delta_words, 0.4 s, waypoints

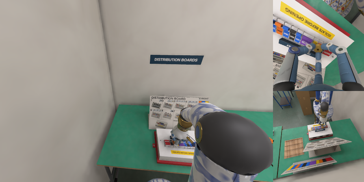R 264 599 347, -1 100 1, -100 -1 8, 19, tips 0 -18 146, 14 8 145, -15 8 145. Base. Camera 721, 0 51 86, 100 0 0

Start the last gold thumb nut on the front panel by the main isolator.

R left 43 up 3 away 18 ccw 32 close 15t500510495i489493494m510493494
